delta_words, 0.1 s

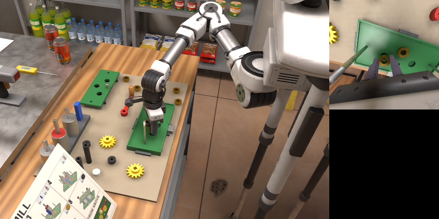R -22 875 837, -1 100 0, -30 0 95, 31. Base. Camera 938, 2 68 73, 100 -3 0

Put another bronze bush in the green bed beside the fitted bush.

R down 3 close 31
